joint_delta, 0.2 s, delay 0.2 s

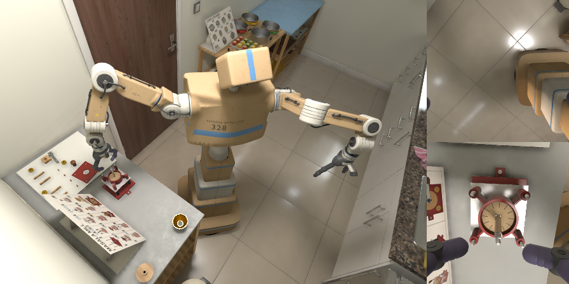R joints 4 130 -71 115 -19 17 -38, 103 -612 229, 0 0 -100, -70 71 0, 47, tips 0 -35 137, 0 29 131. L joints 126 -13 104 92 84 34 -76, 387 417 401, 0 0 -100, 0 -100 0, 126, tips 0 75 146, 0 -74 147. Torso joints 642. Base. Camera 807 -316 1305, -58 20 -79, 19 98 10

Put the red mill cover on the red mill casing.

R499500502500499500501489t500506494i500492497 L500500501498500500501500 B447452526
